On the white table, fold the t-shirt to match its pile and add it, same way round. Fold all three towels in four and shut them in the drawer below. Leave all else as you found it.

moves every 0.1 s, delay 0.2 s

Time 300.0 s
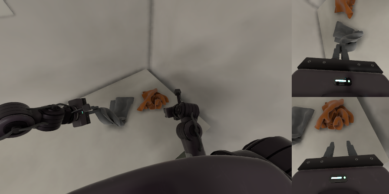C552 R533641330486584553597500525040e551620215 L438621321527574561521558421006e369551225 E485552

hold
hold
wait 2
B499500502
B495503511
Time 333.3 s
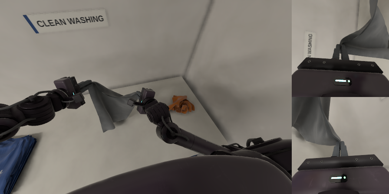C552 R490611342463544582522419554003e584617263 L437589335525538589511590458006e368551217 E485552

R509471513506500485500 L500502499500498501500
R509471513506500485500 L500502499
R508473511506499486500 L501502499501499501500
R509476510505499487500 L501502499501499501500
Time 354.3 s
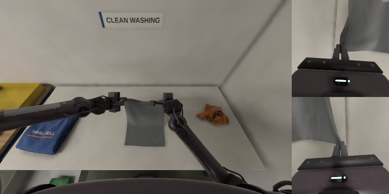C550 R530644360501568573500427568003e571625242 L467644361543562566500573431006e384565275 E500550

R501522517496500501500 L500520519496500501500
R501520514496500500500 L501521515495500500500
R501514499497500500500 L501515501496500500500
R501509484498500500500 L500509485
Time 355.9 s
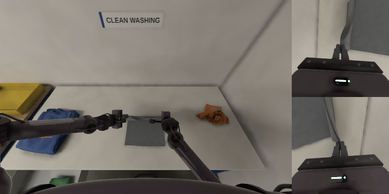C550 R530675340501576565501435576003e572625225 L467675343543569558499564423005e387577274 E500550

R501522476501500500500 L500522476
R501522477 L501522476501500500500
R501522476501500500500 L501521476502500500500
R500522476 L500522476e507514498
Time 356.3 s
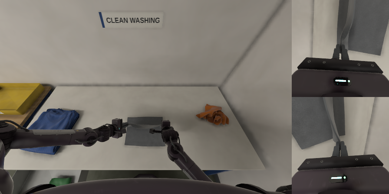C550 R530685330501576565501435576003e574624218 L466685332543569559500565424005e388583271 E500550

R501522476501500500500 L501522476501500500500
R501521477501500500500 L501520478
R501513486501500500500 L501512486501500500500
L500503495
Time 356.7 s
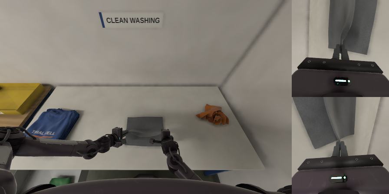C550 R530696318501575566501434575003e574623212 L467696321543568560500566425005e390589270 E500550

hold
hold
hold
hold
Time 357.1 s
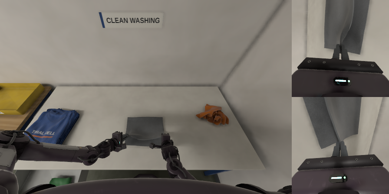C550 R530697318501574567501433574003e574623212 L467697320543567560499567426005e391590269 E500550

R500506494498500500500 L500503496
R501513489496500500500 L500508493
R501515488496500500500 L501510491
R501514489496500500500 L501510491
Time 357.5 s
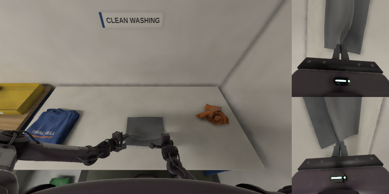C550 R530699316501576565501435576003e574623212 L466698319543567560499567426005e391591269 E500550

R500515488495500500500 L501509491
R500514489495500500517 L500509492500500500527
R500508493 L501505495
hold
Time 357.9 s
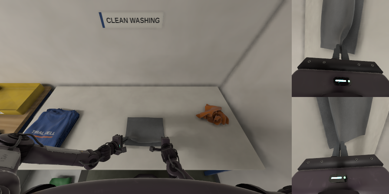C550 R530706312501580560500440580003e573623211 L466703316543567560499567426005e393595268 E500550

R501498499
hold
hold
hold
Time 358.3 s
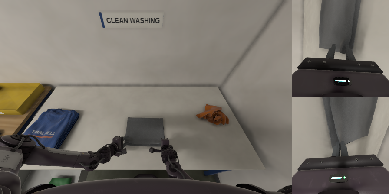C550 R530707311501581559501441581019e573623211 L467704315543567560500567426032e393595268 E500550

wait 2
R500499494 L500500494
R500499488 L499499488
R500499486 L499499485
R501499487 L500499486
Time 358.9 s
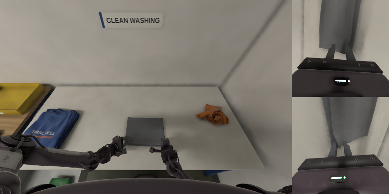C550 R530707309501581559501441581020e574622209 L466704313543567560500567426032e393595267 E500550

R501499487 L500499487
R501498488500500500528 L499498488500500500516e495501491
R501489491 L499488492
R500479494 L500478495
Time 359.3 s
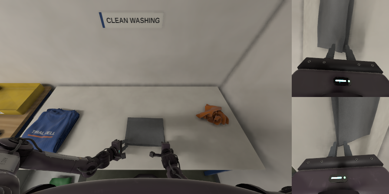C550 R530706304501581559500441581020e575621207 L466703308543567560499567426032e391595264 E500550

R500474497 L500474497
R501474497 L500474497
R501474497e504496492 L500473497
R501476497 L500475497
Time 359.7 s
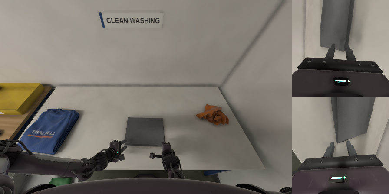C550 R530697302501581559500441581048e578619204 L465694306543567560500567426047e385589262 E500550

R500485497 L501484498
R500495499
hold
R501500500
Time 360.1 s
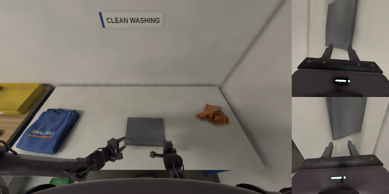C550 R530689301501581559500441581048e579617202 L465686305543567560500567426048e382585260 E500550

hold
R501499499
Re501503499 L500499498e499501501
Re502507499 Le497502500
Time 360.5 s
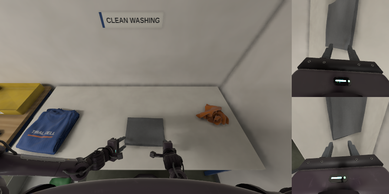C550 R530689301501581559500441581048e579617202 L465686305543567560500567426048e382585260 E500550

R501499499e502510499 Le496504498
Re502511499 Le495505497
Re502514499 Le494506497
Re502516499 L501498499e493507496
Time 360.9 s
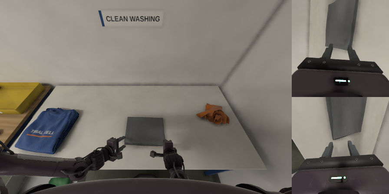C550 R530685301501581559500441581048e580618201 L465683305543567560500567426048e380583260 E500550

Re502518500 Le493507494
Re502519500 Le493508494
Re502520501 Le493509494
Re501520502 Le493509493
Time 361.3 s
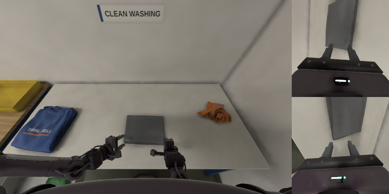C550 R530678301501581559500441581048e581617201 L465675305543567560500567426048e377579257 E500550

Re500521502 Le494509493
Re499522502 Le494509493
Re498523503 Le494510492
Re498523504 Le494510491
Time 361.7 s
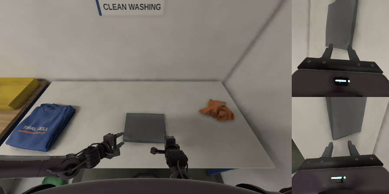C550 R530667301501581559500441581048e582616201 L465664305543567560500567426048e374572254 E500550

Re497521505 Le495509492
Re496519505 L501500500e496508494
Re496516504 Le497507495
R501501499e496513503 Le498506496
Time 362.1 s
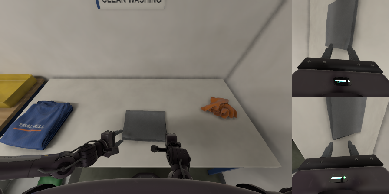C550 R530660301501581559501441581048e581618203 L465657305543567560500567426048e372569250 E500550

Re497510503
L501500499
hold
hold
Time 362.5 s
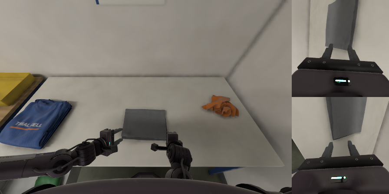C550 R530656301501581559500441581048e579618204 L465653305543567560500567426048e371566249 E500550

hold
hold
B502495500
B507483501
B512469501
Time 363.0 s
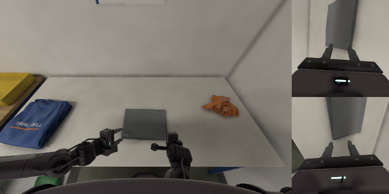C550 R530656301501581559500441581048e580619205 L465653305543567560500567426048e372566249 E500550

B515462501
B514465501
B509477501
hold
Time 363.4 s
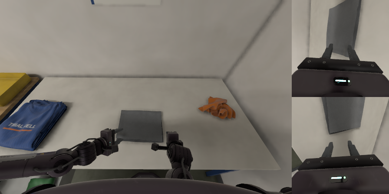C550 R531656301501581559501441581048e582618205 L466653306543567560499567426048e373567250 E500550

hold
hold
hold
R505501502 L506499502500500501500
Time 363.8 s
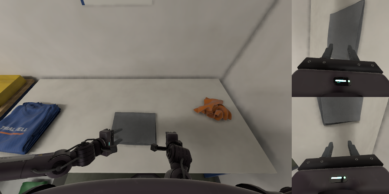C550 R529656301501581559500441581048e579619204 L465653305543567560500567426048e371566248 E500550

hold
hold
hold
hold
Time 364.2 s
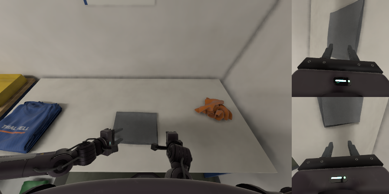C550 R530657301501581559501441581048e579619204 L465653306543568560499567426048e371566249 E500550

hold
R499500500499506504500 L504498505498495499500
R498500501499511509500 L508497510496490498500
R497500501499513511500 L510497511496489498500
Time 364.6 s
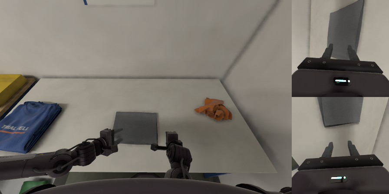C550 R530656301501581559502441581048e578619205 L465653306542568560500566425048e372567250 E500550

R497500500499513510500 L509498511496489498500
R496499500499513510500 L508497511496488498500
R496499500499513510500 L509497510496488498500
R497500500499513510500 L509498510496489498500
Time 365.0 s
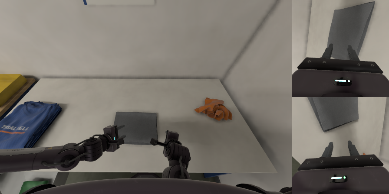C550 R528657302500582557527445579048e572620202 L469652311534570562516561423048e375571257 E500550

R497500501499514510500 L509498510496489497500
R496499501499513511500 L509497510495489497500
R496499501499513511500e492501499 L509497510495488498500
R497500500498513510500e493502501 L509497510496488498500
